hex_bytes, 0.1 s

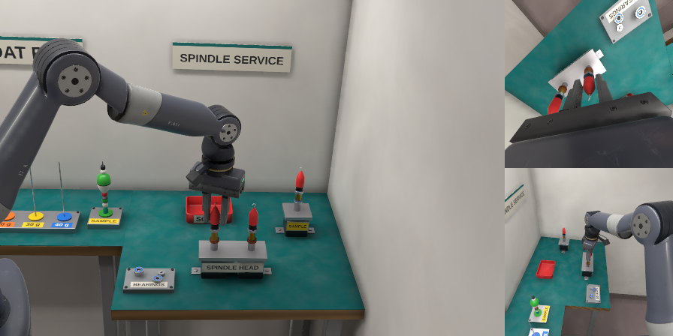R -38 771 1189, -1 100 0, -97 -1 26, 28. Base. Camera 921, 3 48 88, 100 -6 0

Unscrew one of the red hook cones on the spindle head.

8008008007F57FCA65BF7800800800
